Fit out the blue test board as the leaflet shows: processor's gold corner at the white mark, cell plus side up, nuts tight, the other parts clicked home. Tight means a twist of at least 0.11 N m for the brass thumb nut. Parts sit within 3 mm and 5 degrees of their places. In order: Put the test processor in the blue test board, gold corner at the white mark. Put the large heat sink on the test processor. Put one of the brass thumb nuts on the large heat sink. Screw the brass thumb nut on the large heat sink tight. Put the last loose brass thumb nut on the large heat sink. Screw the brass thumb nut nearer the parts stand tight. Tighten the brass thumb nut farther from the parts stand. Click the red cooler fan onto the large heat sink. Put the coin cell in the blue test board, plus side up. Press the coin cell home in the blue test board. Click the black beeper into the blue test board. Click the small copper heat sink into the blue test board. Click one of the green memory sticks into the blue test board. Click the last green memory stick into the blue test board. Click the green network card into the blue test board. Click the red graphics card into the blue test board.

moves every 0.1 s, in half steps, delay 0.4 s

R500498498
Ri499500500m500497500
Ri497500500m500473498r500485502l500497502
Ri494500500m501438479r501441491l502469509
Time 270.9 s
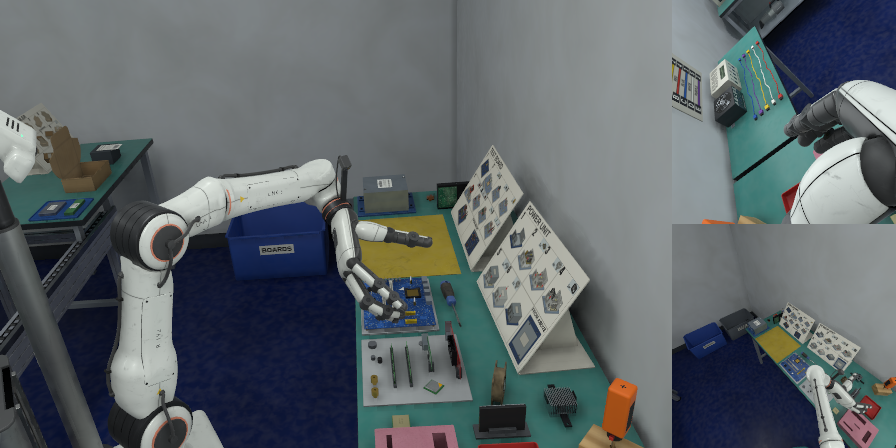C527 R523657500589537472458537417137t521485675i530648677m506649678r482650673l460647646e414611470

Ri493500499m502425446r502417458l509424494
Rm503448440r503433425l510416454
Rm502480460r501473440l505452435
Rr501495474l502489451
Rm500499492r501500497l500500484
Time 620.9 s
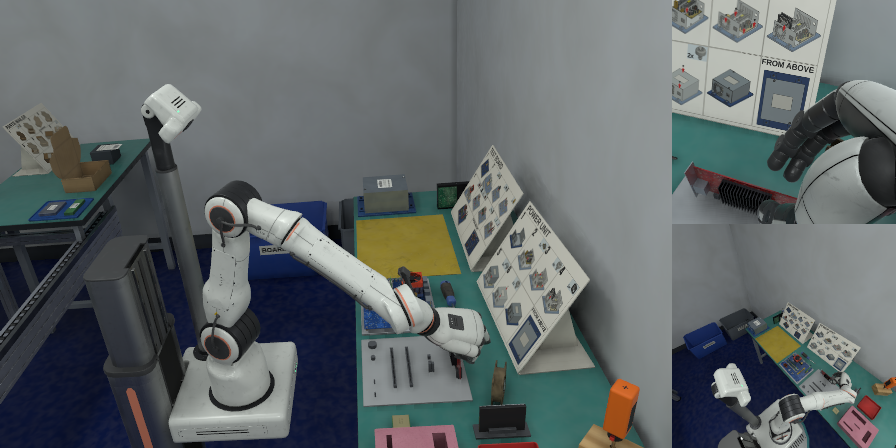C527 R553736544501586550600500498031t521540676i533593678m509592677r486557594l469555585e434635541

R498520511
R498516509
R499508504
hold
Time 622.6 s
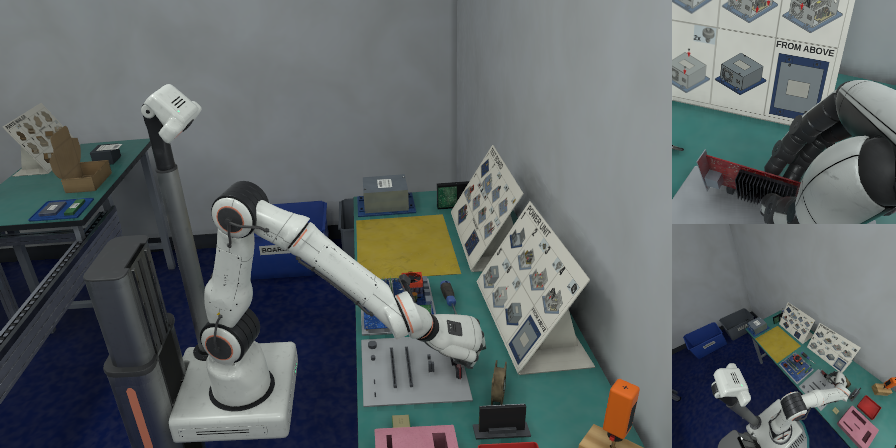C527 R553745551502587550600500497015t522547676i533584678m509583678r486557594l469555585e437636542

Rt502526492i498491496m499490495r500500496l501501496
Rt503534487i497486494m499485493r500500496
Rt503531488i497485494r500500496l501501496
R498496500t503531488i497484494m499484493r500500496l501501496
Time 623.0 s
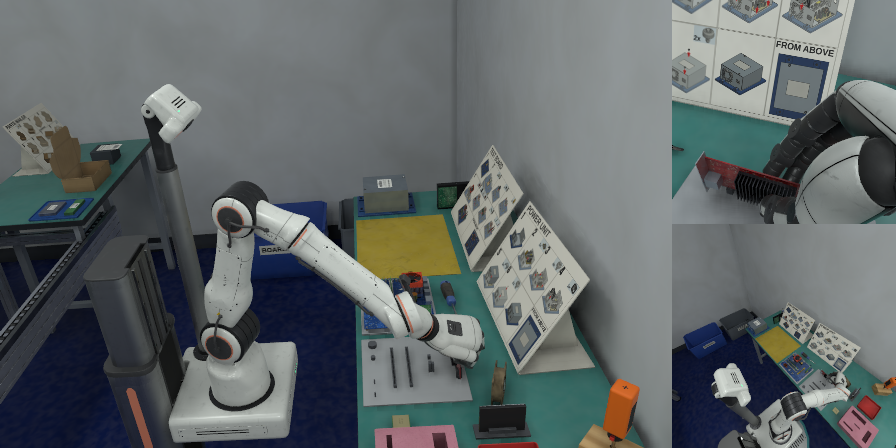C527 R553745551502587550600500497013t522546677i534580678m509581678r486557594l470555585e437636542

R498484500r500500496
R500470500r500501496l500501497
R500456500r499501496l500501497
R498448500500502502500
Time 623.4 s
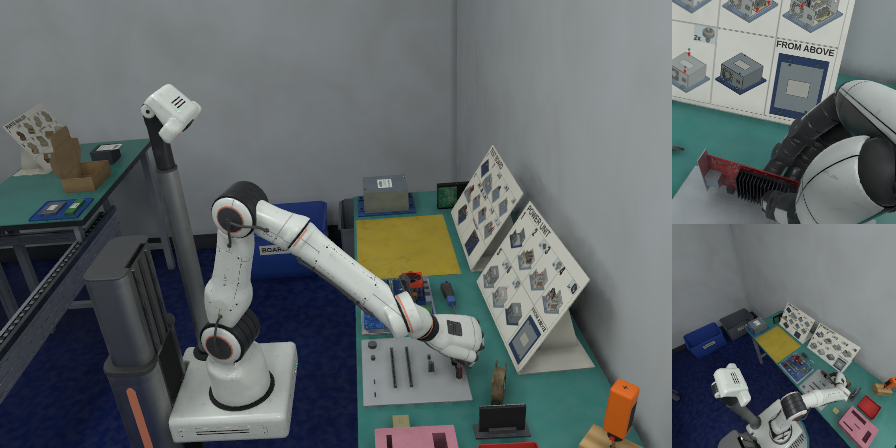C527 R553745551502587549600500497009t522550676i533580678m509581677r486557588l470557580e437636542

R495438503506508507500r499501497l500501497
R492434510511516512500
R486434521514524515500
R481438533516528519500r500502498l500501499
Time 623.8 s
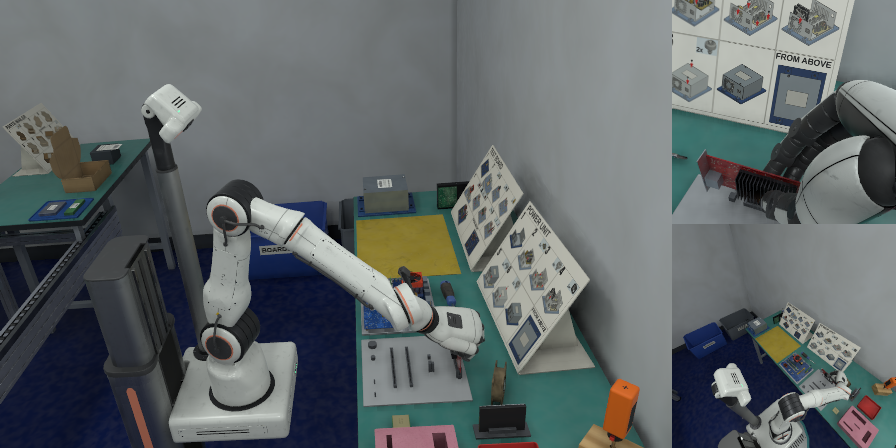C527 R553739551502587549600500497009t522550676i533580678m510580678r486558583l470558575e434635543

R476446540515528521500
R474458542509528521500
R473468545504528518500
R473474545499526515500
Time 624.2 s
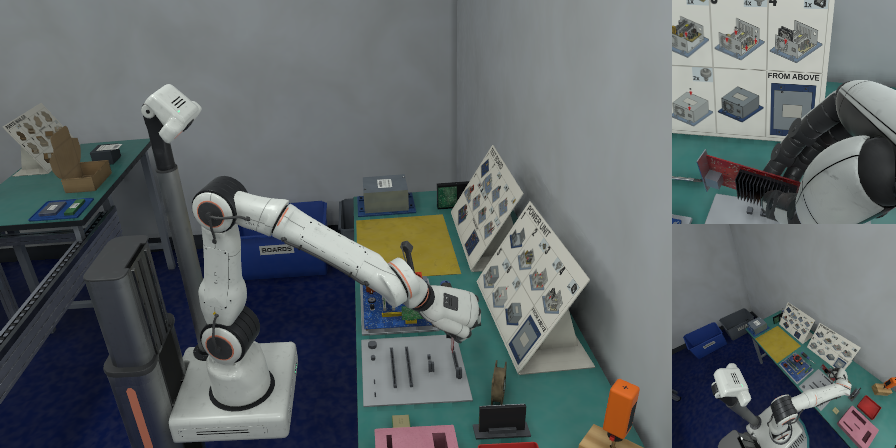C527 R551725555502582557598510483009t522550676i533580678m510580678r486558581l469559573e426633546

R476480540496522511500
R476482540493522508500
R478486540493522508500
R478486540493522508500
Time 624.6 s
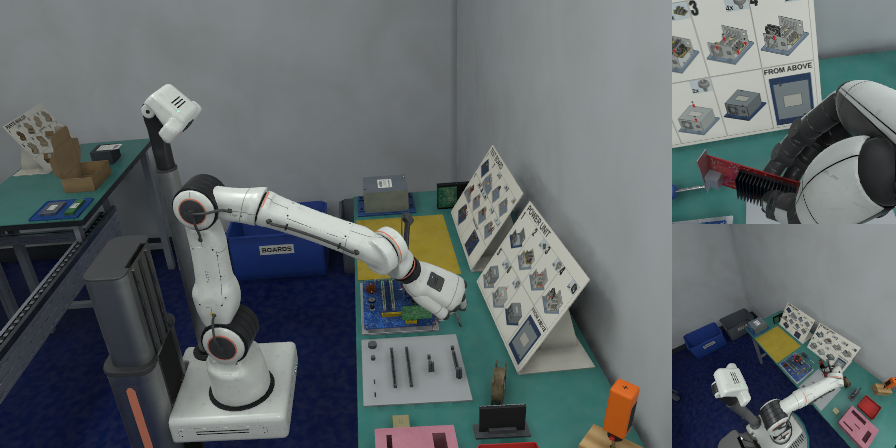C527 R546716564504579561589525463009t522550676i533580678m510580678r486560580l469560572e415633549

R476490542493524508500
R473494545493526508500
R471498547493528508500
R470500551494530510500
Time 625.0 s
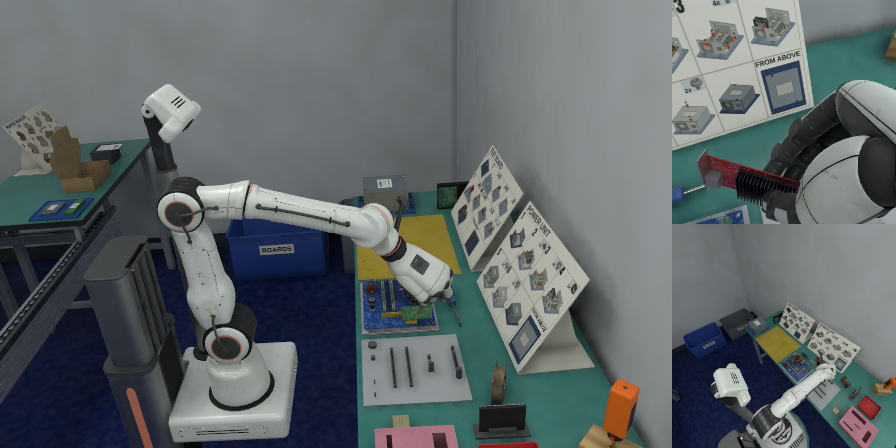C527 R541713573509582557579528446009t522550676i533580678m510580678r486560580l469560572e405633549

R468504558496534509500
R465512563495540507500
R463520565490542502500
R463528567483544498500
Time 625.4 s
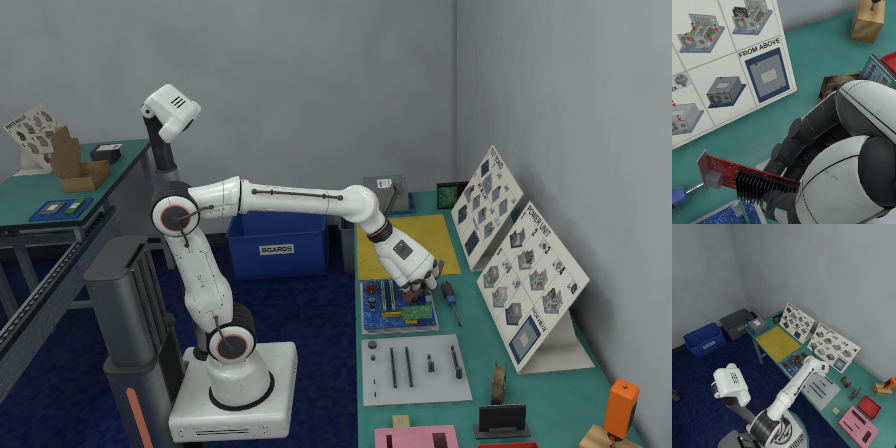C527 R535712582517585549564528429009t522550676i533580678m510580678r486560580l469560572e401634545

R463544565478548493500
R466556563475548487500
R472568549476542485500
R479576535480536484500
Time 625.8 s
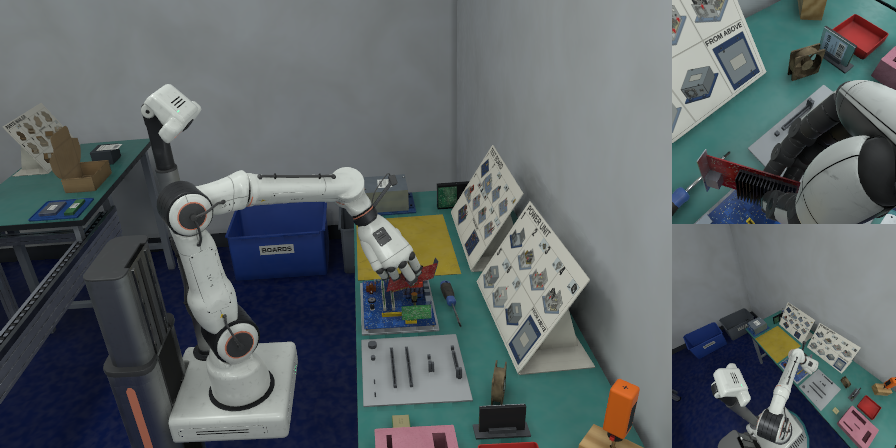C527 R528715595530589536538524411009t522550676i533580678m510580678r486560580l469560572e407633543

R489568517488522490500
R495548503496508499500
R497524497500502502500
hold
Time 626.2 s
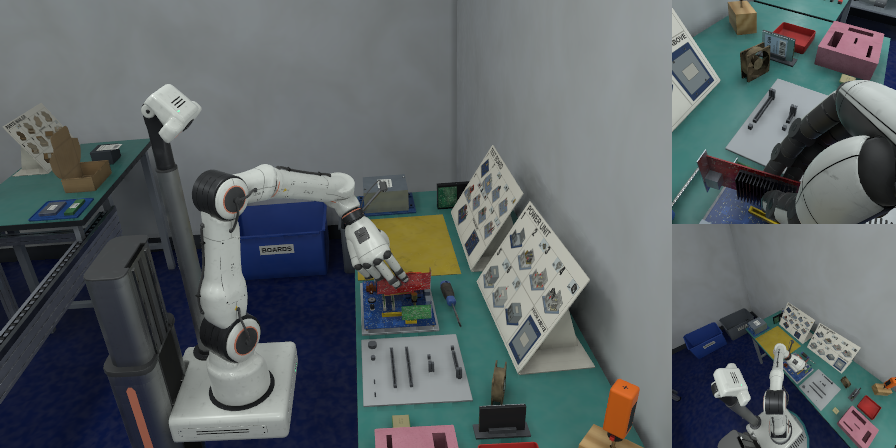C527 R523727605547588506506504400009t522550676i533580678m510580678r486560580l469560572e424634558

hold
hold
hold
hold
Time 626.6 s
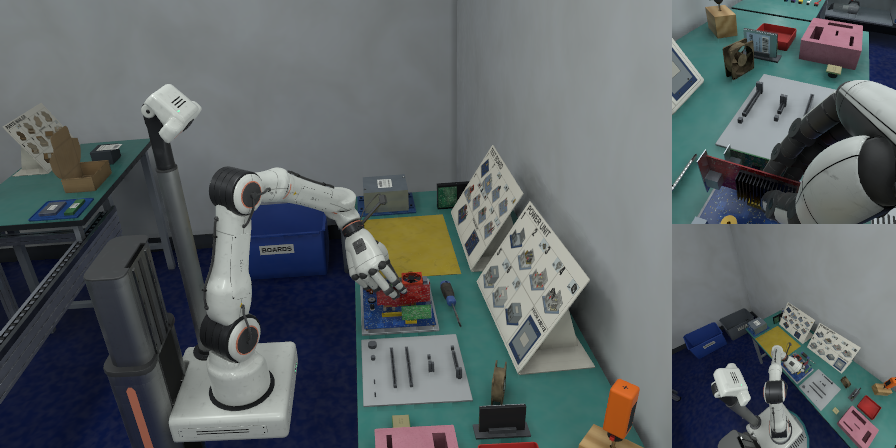C527 R522736607551586498498499400009t522550676i533580678m510580678r486560580l469560572e431636568

R499498496
hold
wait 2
R498500498
R497504497
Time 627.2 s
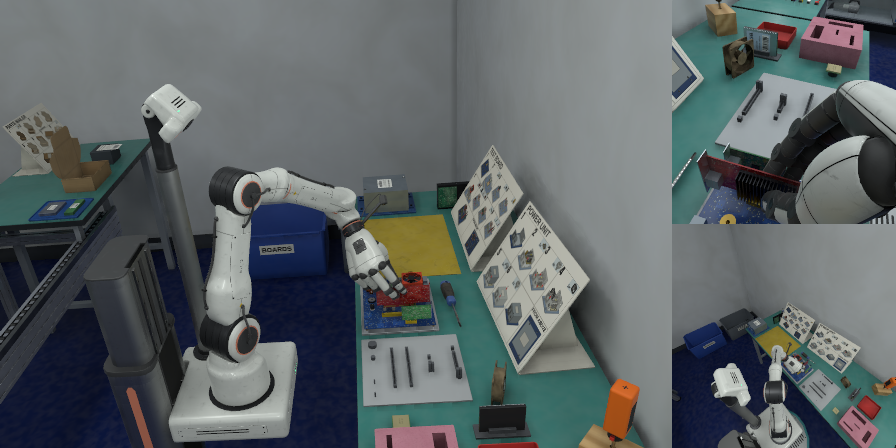C527 R522736607550587499499499400009t522550676i533580678m510580678r486560580l469560572e430636568

R497508497500502498500
R497508497
R495506497
R495506497498500498500
R497506497t504531488i498485495m498484492r500501499
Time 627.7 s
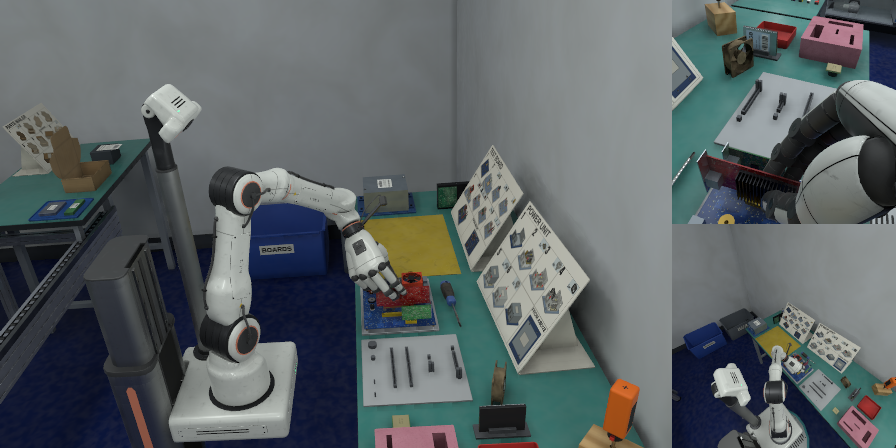C527 R522737606550587499499499400009t522550676i533580678m510580678r486560580l469560572e430636568

R498506498
R498504498
R500504498
R500504498
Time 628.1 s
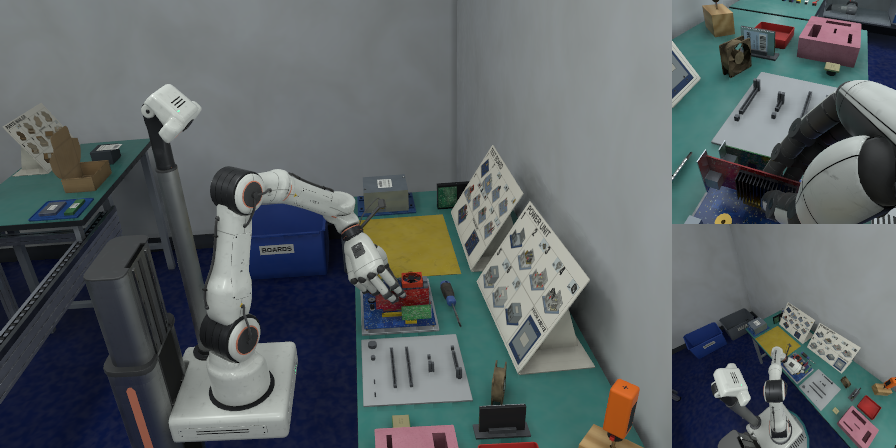C527 R522739606551586497498498400009t522550676i533580678m510580678r486560580l469560572e431636569

R500504498
R498504498
R498506498
R500506498
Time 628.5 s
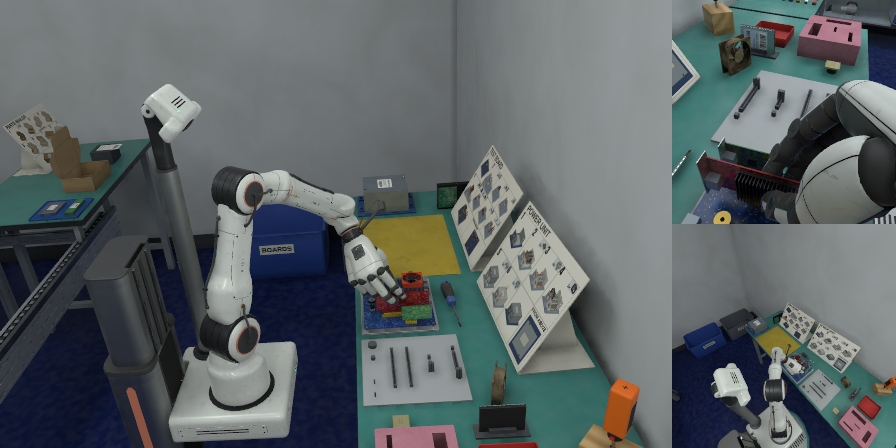C527 R522740606551586497498498400009t522550676i534580678m509580678r486561579l469560572e432637570

hold
hold
hold
hold
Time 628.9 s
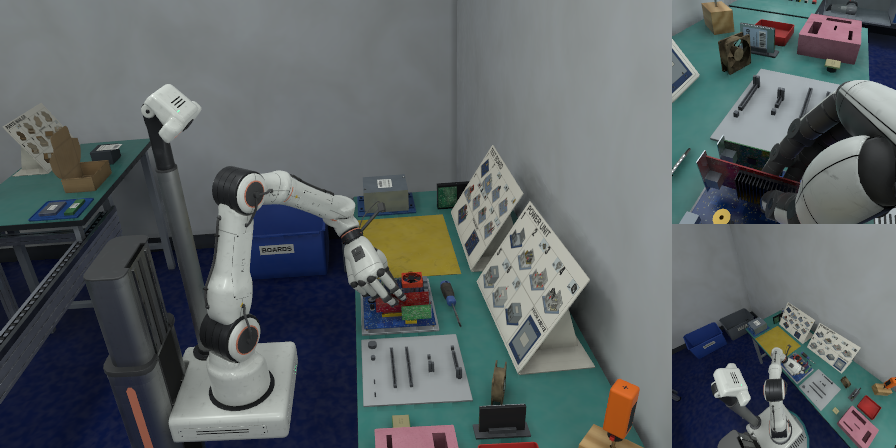C527 R521742606551586497498498400009t522550676i534580678m509580678r486561579l469560572e432637570

R500502498
R500504498
R498504498
R498506498
R498508498
R498510498
